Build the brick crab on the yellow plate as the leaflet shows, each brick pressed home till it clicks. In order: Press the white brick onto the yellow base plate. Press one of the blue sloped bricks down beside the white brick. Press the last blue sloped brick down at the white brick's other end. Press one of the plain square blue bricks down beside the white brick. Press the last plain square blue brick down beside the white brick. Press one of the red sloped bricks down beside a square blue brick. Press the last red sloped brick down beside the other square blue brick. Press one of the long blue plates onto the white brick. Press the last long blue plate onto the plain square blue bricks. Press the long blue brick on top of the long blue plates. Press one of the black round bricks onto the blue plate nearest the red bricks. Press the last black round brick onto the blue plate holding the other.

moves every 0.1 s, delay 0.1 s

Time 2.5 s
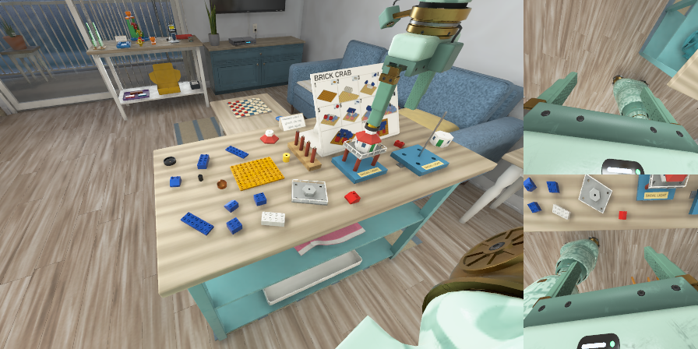C542 R561546342500600499583500556110e601485283 L361557261500600499582500557110e374527195

hold
R501500499
R504503498499500501500
R508509497498500503500
R511517496498499504500e519520501 L501499499
R512524494497498505500e525529503
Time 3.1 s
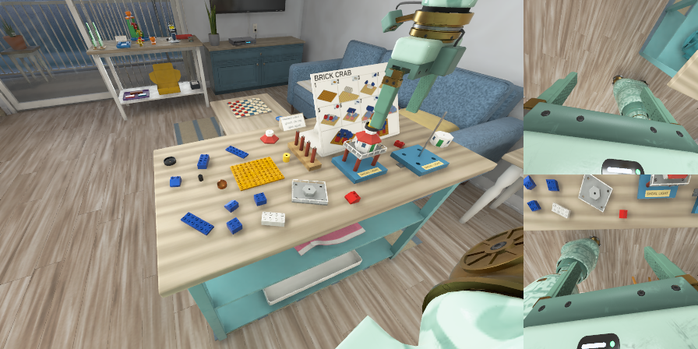C542 R562548342498600498583503556110e604487283 L361557262500600499582500557110e374528195

R510531492495497506500e526536505
R504537490494494507500e525543508
R495542489494491508500e522549513
R485543488494487508500e516552519
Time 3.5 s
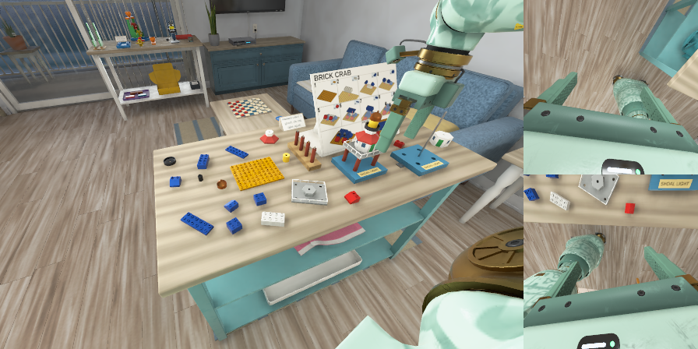C542 R566562338489599490578515560110e615503285 L361557261500600499582500557110e374527195

R473543487495483507500e509555525
R462541487497479506500e499554532
R454534487499476505500e489549537
R449527486502474503500e480542541
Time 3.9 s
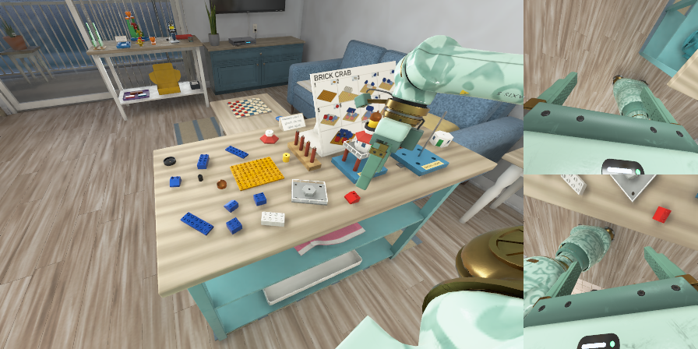C542 R554581333482596479558528576110e619527296 L361557261500600499582500557110e374527195

R449519487505472502500e472533542
R451513487507471501500e467523540
R455506488510473499500e463511537
R460502489511475498500e463503533
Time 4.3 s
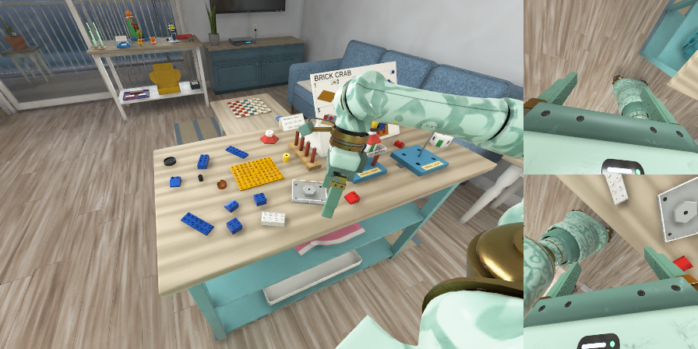C542 R532591327488597478520524595110e607542314 L361557261500600499582500557110e374528195

R467499491511477498500e464497527
R475497493511480497500e470493521
R482497495509485497500e476492515
R487497497507489498500e483493510
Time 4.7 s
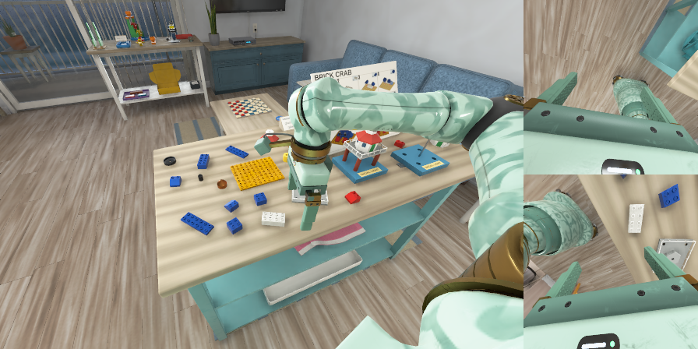C542 R517591322498600493485507599110e591541326 L361557261500600499582500557110e374527195

R492498498505493499500e490495506
R496499499502497500500
hold
hold
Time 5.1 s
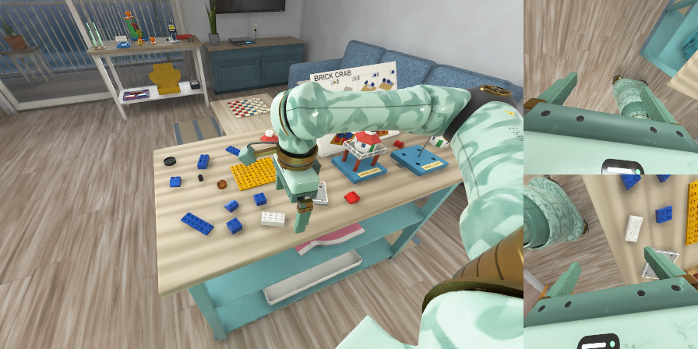C542 R513591322500600500474500596110e585539329 L361557261500600499582500557110e374528195

hold
hold
R498505506500503500460
R495512513500506500460
R490522521500511500460
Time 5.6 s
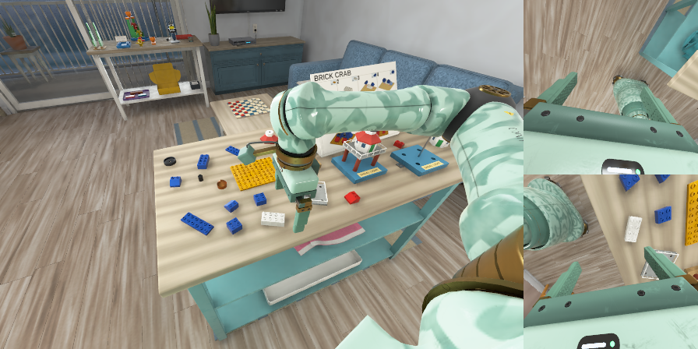C542 R513591323500600500476500597105e585540330 L361557261500600499582500557110e374528195

R487530528500516500480
R488536527500519500500
R491539521501518500500
R495532512501512501500
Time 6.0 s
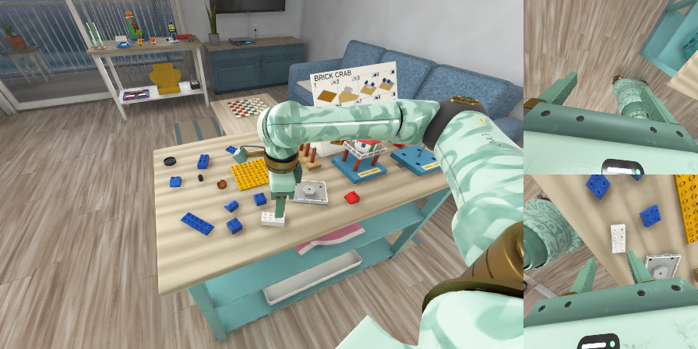C542 R508604334501600499498501600054e580546332 L361557261500600499582500557110e374528195

R498522505501507501500
R500511501
R500503499
R500500499
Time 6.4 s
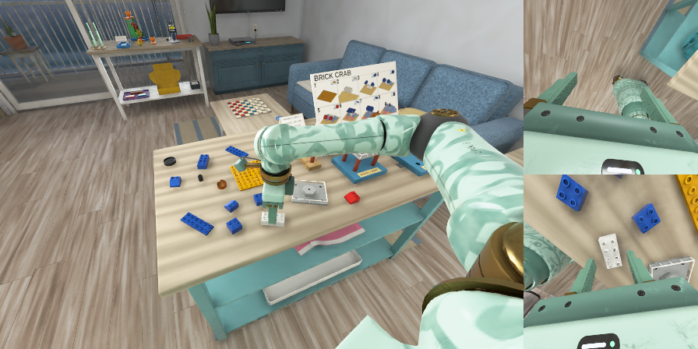C542 R506615337500600500510500599054e578550332 L361557261500600499582500557110e374528195

hold
R501501500
R501506500
R502512500500499500500
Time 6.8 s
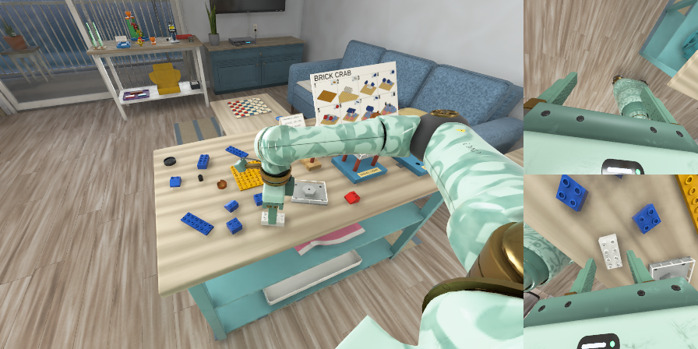C542 R506615337500600500510500599054e578551332 L361557261500600499582500557110e374528195

R501516500
R501516500500500500460
R501511500500500500460
R500505500500500500460
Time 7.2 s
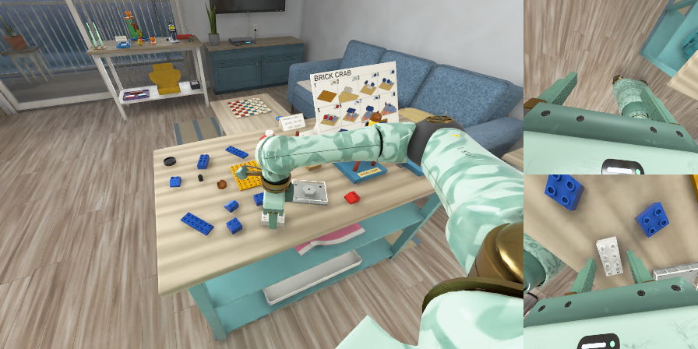C542 R507622337500600500509500600046e578554331 L361557261500600499582500557110e374528195

R500502499500500500490
R500502500500500500490
R500502500500500500490
hold
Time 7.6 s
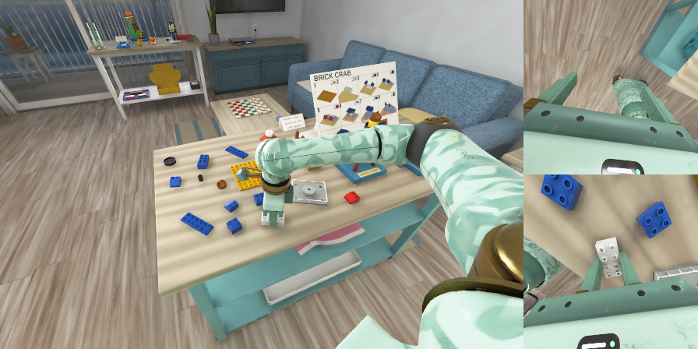C542 R506622337500600500509500600030e577554331 L361557261500600499582500557110e374528196

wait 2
R501493499
R500483502500498500500
R497476517500494500500
R493475533500490500500
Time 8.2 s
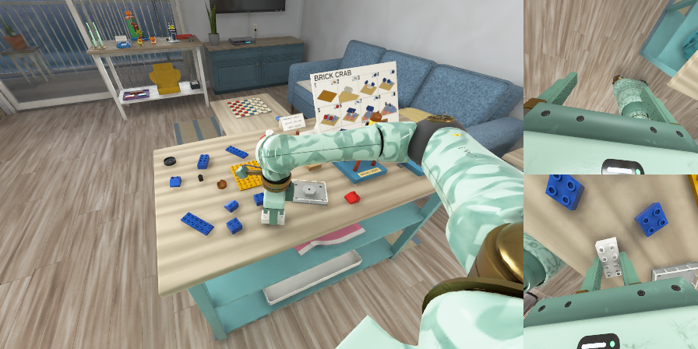C542 R506619337500600500508500600030e578552331 L361557261500600499582500557110e374528195

R491482543500487500500
R490492547500485500500
R490497549501484500500
R489499549501484500500
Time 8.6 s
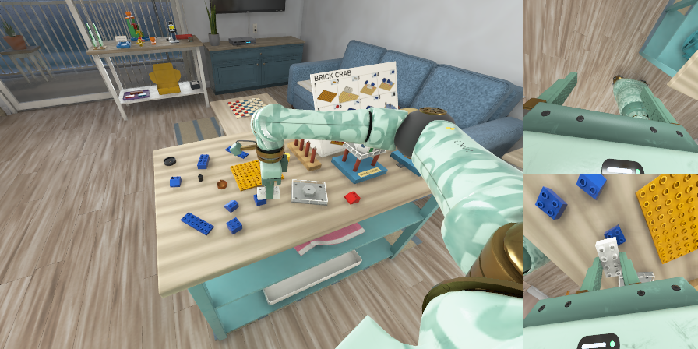C542 R503612355500600499489501599030e571550334 L361557261500600499582500557110e374528195

R489502549501485500500
R490506546501487501500
R494511531502491501500
R498514515502495500500
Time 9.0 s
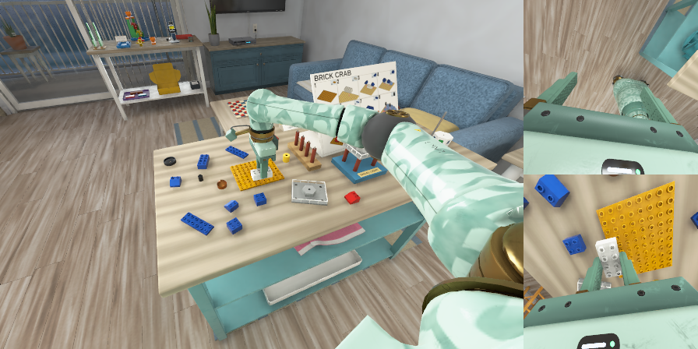C542 R498613377500600498467502594030e557553336 L361557261500600499582500557110e374528195

R499510506
hold
hold
hold
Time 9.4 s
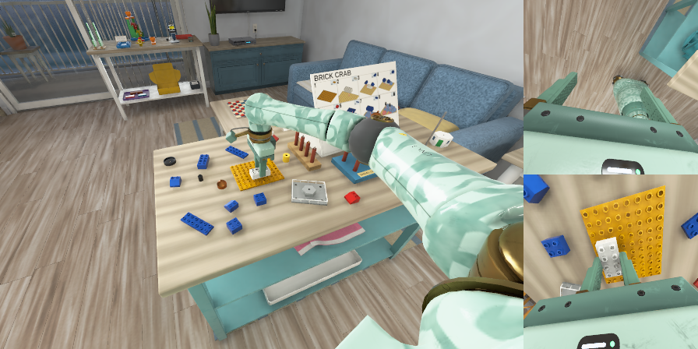C542 R497617381500600500463500593030e553555336 L361557261500600499582500557110e374528195

hold
hold
R500504500500499500500
R500508501
R499507501
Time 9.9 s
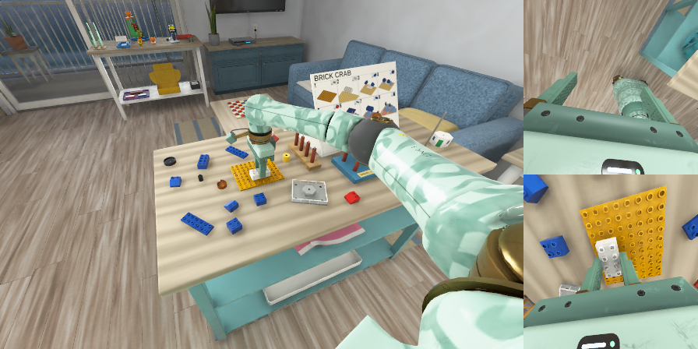C542 R497618381500600500462500592030e553556336 L361557261500600499582500557110e374528195

R500504500
R500502500
R500502500
R500508500
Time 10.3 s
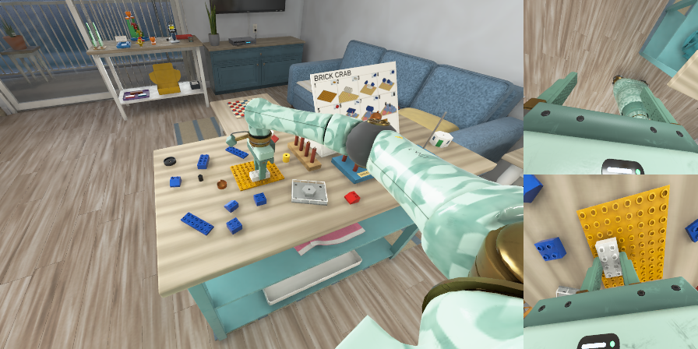C542 R496620381500600500462500592030e552557335 L361557261500600499582500557110e374528195

R500513499
R501510499
hold
R501509499
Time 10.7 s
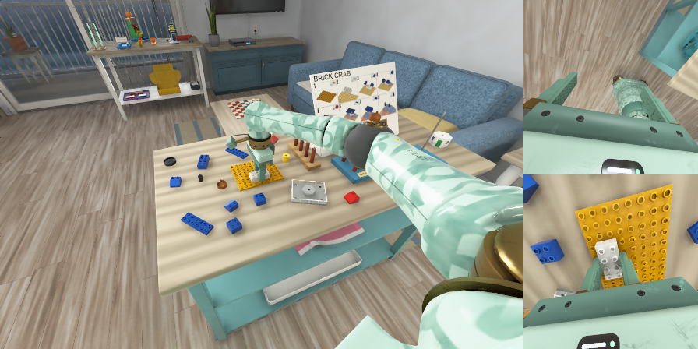C542 R496622382500600501462499592030e551558336 L361557262500600499582500557110e374528196

hold
R501507499
R501504499
R501501499499500500514
R501499499
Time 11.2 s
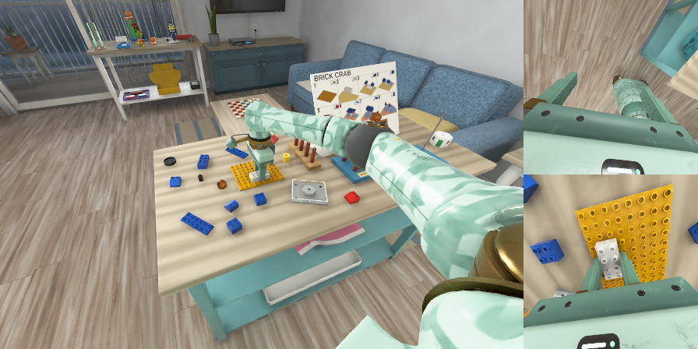C542 R496622381500600500462500592030e552558335 L361557261500600499582500557110e374528195

hold
R501496500
R500494500
R500488499
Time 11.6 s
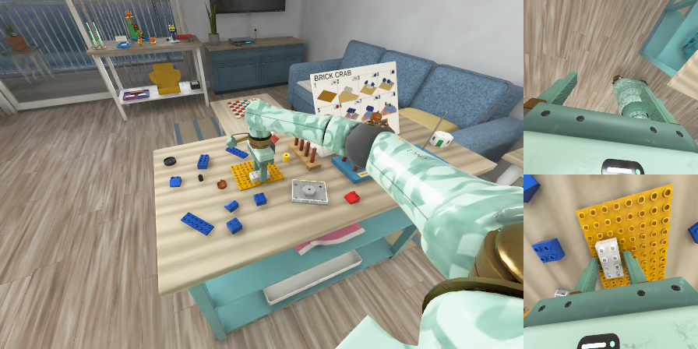C542 R496621381500600500462500592044e552558335 L361557261500600499582500557110e374528195

R499480498500500500510
R490471492e499483504
R479469484
R469480477
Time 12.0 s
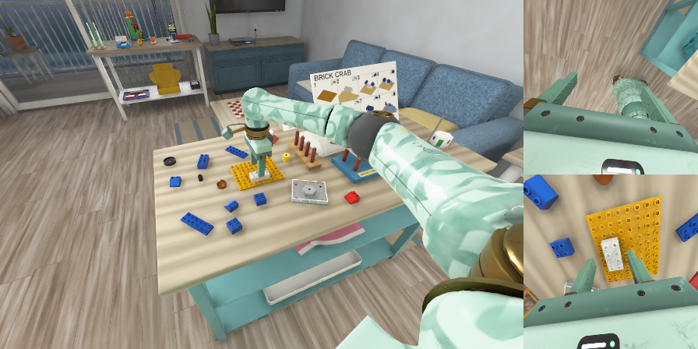C542 R493611379500600500462500592054e552553336 L361557261500600499582500557110e374527195

R463494473
R469501477500500500500
R479503484
R490502492
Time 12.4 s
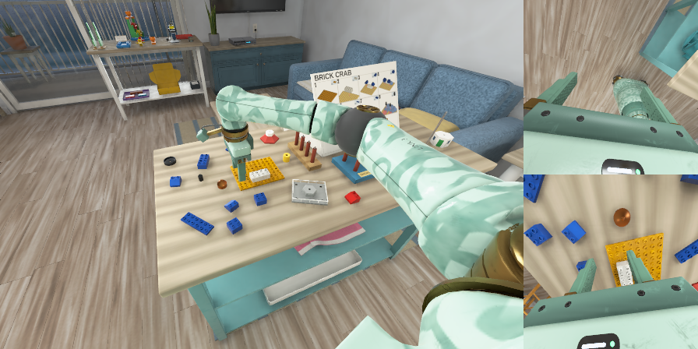C542 R480609369500600500462500592054e545551336 L361557261500600499582500557110e374527195

R497500497
hold
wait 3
B501501499
B503503497
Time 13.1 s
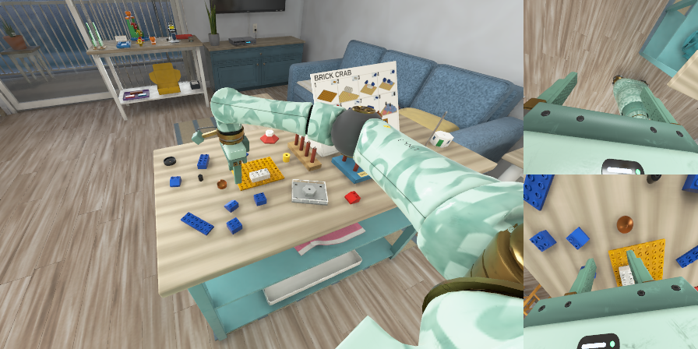C542 R478609367500600500462500592054e543551336 L361557261500600499582500557110e374527195

B506504495
B509506494
B511508492
B513510490
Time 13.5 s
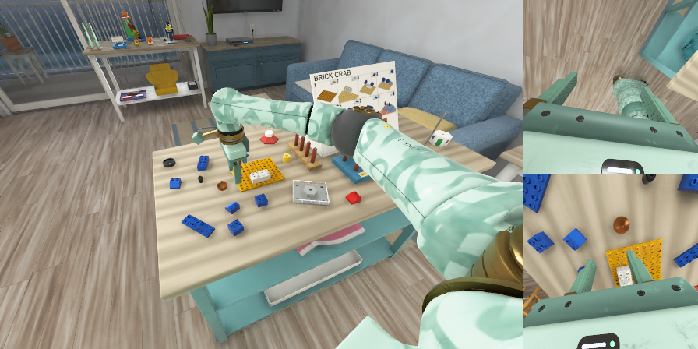C542 R478609367500600500462500592054e543551336 L361557261500600499582500557110e375527194

B514511489
B516512488
B518513486
B519514485
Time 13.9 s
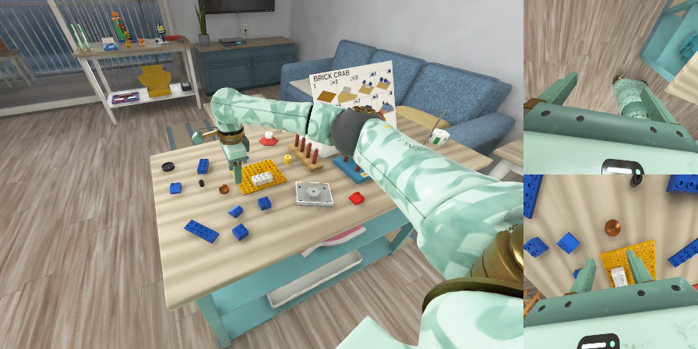C542 R478609367500600500462500592054e544551336 L361557261500600499582500557110e375528194

B520514485
B521515485
B521516484
B521516483
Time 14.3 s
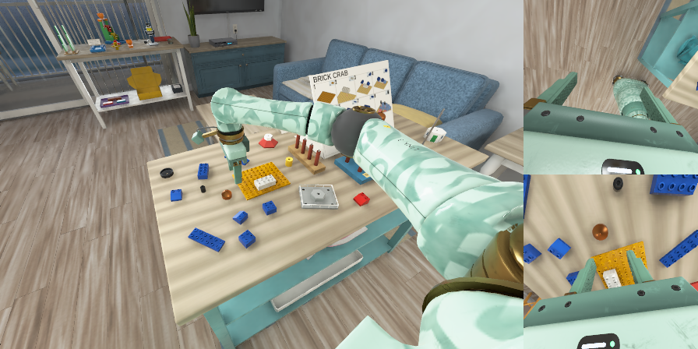C542 R478609367500600500462500592054e544551336 L361557261500600499582500557110e375527194

B522515483
B522515484
B521515485
B519514485
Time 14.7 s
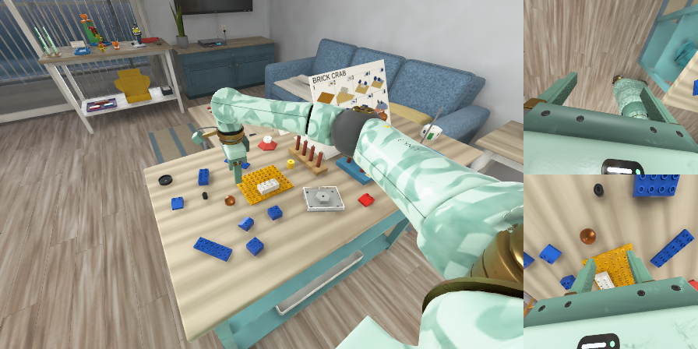C542 R478609367500600500462500592054e544551335 L361557261500600499582500557110e375527194

B518514486
B517513487
B515511488
B513509490
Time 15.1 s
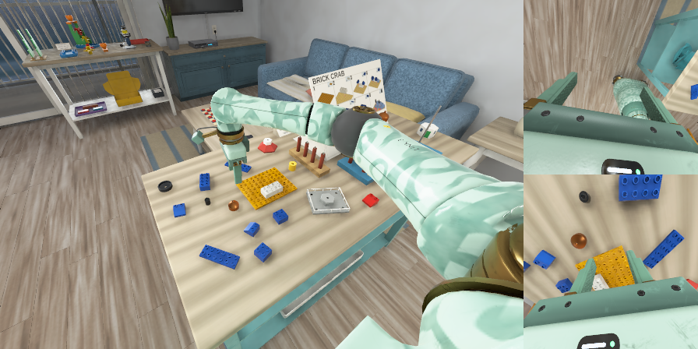C542 R478609367500600500462500592054e544551336 L361557261500600499582500557110e375527194

B511508492
B509507493
B507505495
B505503497
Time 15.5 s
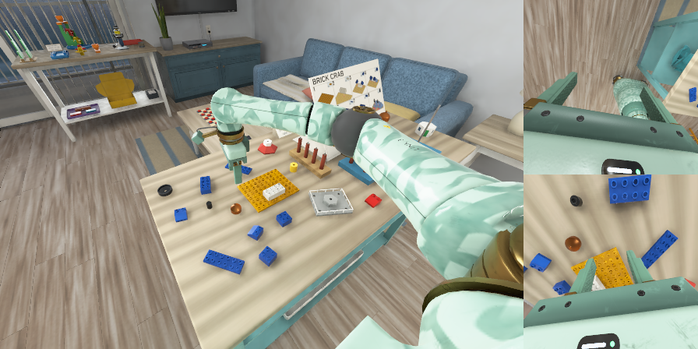C542 R478609367500600500462500592054e544551336 L361557261500600499582500557110e375527195

hold
hold
hold
hold
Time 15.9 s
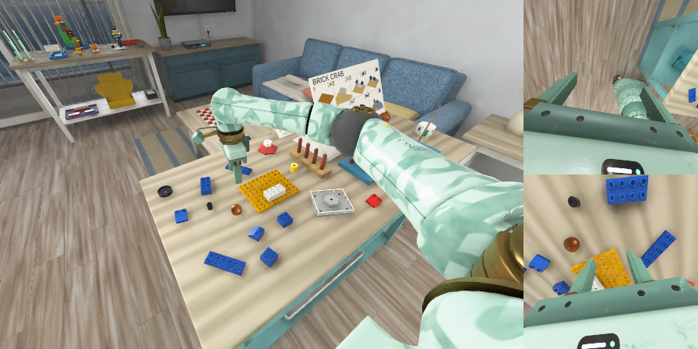C542 R478609367500600500462500592054e543551336 L361557261500600499582500557110e374527195

hold
R500490500
R499479498500498500500
R490472491500491500500
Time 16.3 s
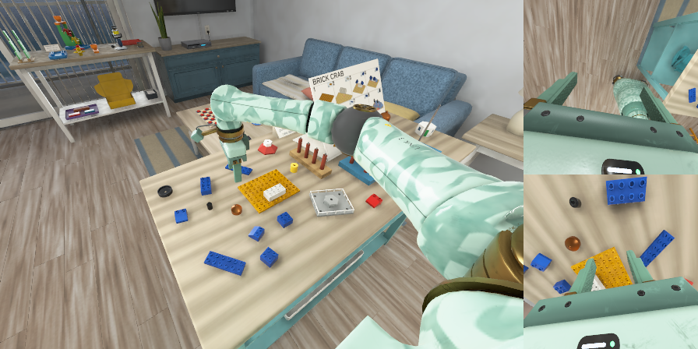C542 R478606367500600500461500592054e543550336 L361557261500600499582500557110e374527195

R480472484500482500500
R472480478500473500500
R467490474500468500500
R466496473500465500500
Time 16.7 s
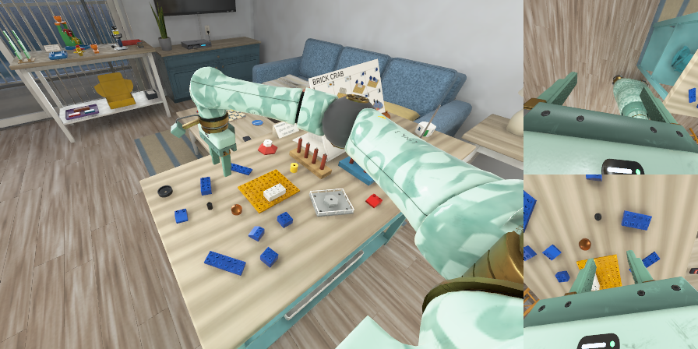C542 R468596360500600500434500575054e538546336 L361557261500600499582500557110e374527195

R468499474500464500500
R469501475501464500500
R469504475501464500500
R470510476500464500500
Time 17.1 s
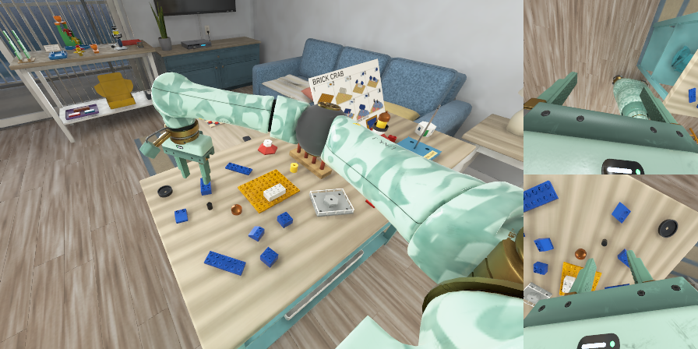C542 R454596348500600500404500529054e525548332 L361557261500600499582500557110e374527195

R472516478500465500500
R476527481500467500500
R482535486500471501500
R491532493500480501500
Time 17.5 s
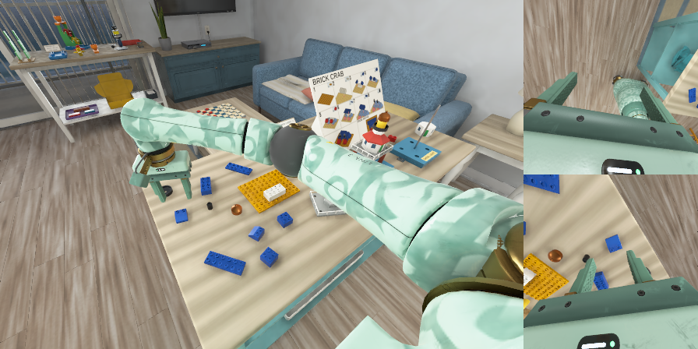C542 R442606339500600500403500477054e514554326 L361557261500600499582500557110e374527195

R498523498501489500500
R501512499501495500500
hold
R500500500
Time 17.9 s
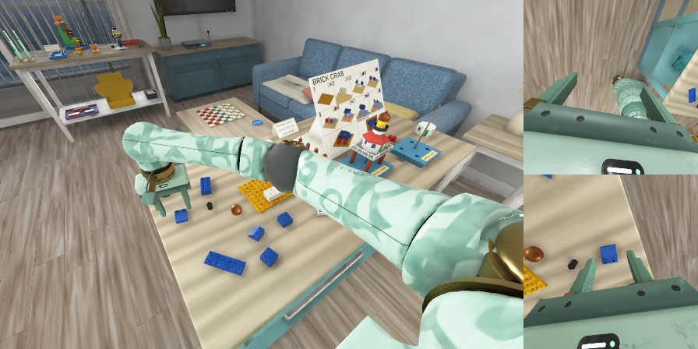C542 R441615338500600500408500462054e511561323 L361557261500600499582500557110e374527195

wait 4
R501499500
hold
R501499499
hold
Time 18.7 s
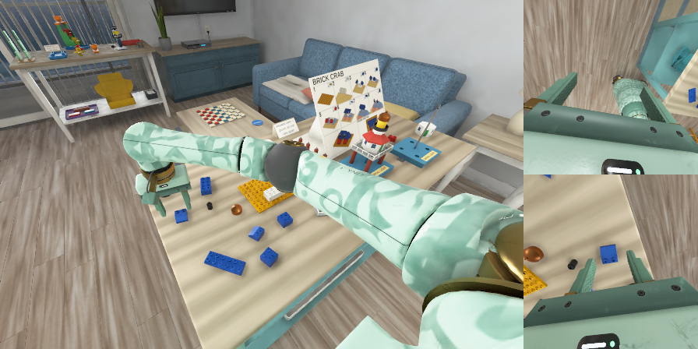C542 R441615338500600500407500462054e511561323 L361557261500600499582500557110e374527195

hold
hold
R502506503500503500500
R502513506500506500500
R502516504
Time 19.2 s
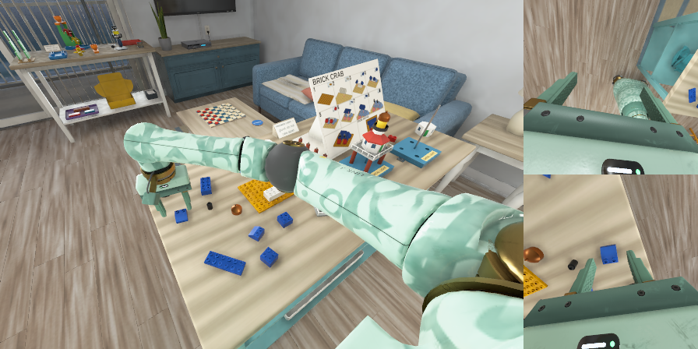C542 R441616338500600500407500464054e512562323 L361557261500600499582500557110e374527195

R501515501500501500460
R500511500500500500460
R500505500500500501460
R500502500500500501490
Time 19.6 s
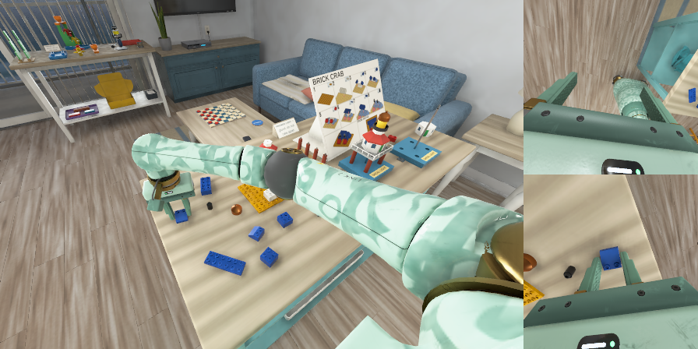C542 R441622340500600500405500467031e511564322 L361557261500600499582500557110e374527195

R501502500500500500490
R501502499500500500490
hold
hold
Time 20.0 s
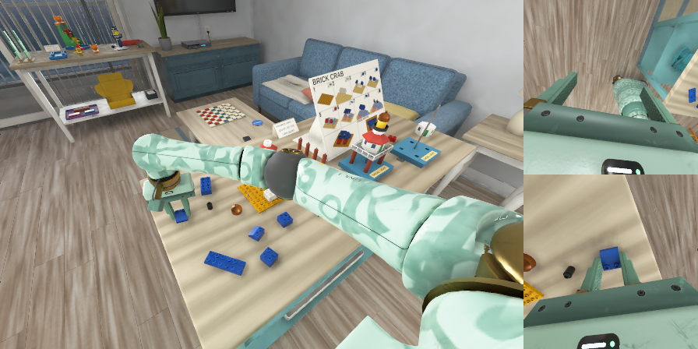C542 R441622340500600500405500467030e511565322 L361557261500600499582500557110e374528195

hold
R502489500500502500500
R506476501500506500500
R520469505500514500500
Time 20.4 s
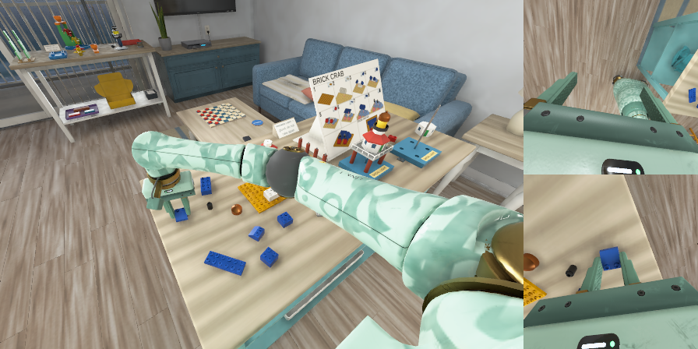C542 R442619340500600500405500470030e512564322 L361557261500600499582500557110e374527195

R535472508500522500500
R544480510499527500500e544486522
R548489511499530500500
R548495511499533500500
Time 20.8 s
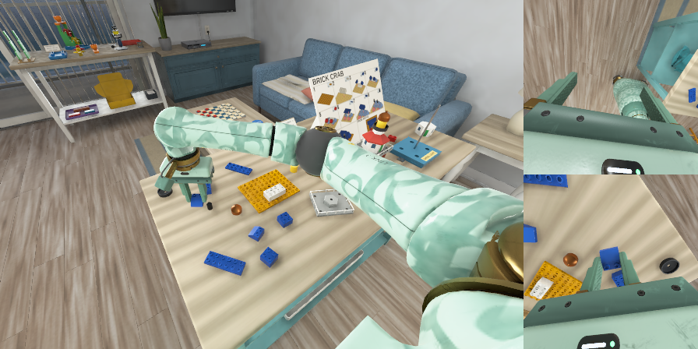C542 R457608344499600501400499505030e526558331 L361557261500600499582500557110e374527195

R548497511499533499500
R549499511499533499500
R549501511499533500500
R550502512499531500500
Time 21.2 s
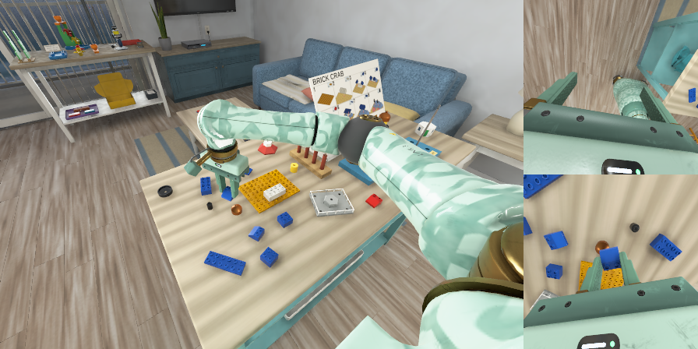C542 R478608349500600500415499552030e547555336 L361557261500600499582500557110e374527195

R549505511500528499500
R537511508500520499500
R523514505500512500500
R511510503500506500500
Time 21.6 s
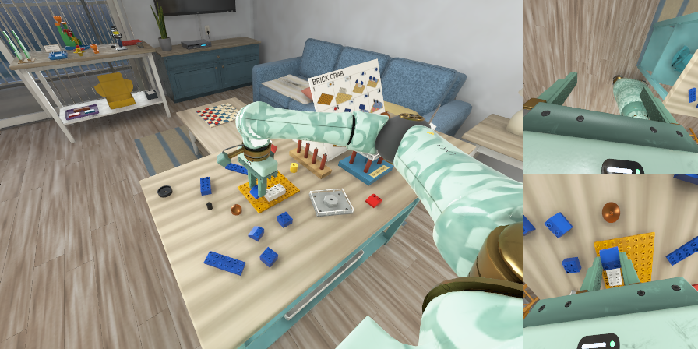C542 R496611353500600500439500579030e565554335 L361557261500600499582500557110e374527195

R504502501500502500500
hold
hold
R500507501500500499500
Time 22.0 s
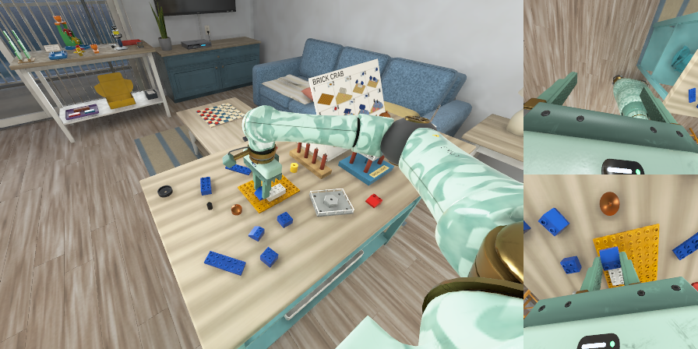C542 R498613354500600500442500581030e568555334 L361557261500600499582500557110e374527195

R500513502
R501513501
R502509501500500500500
R502506501
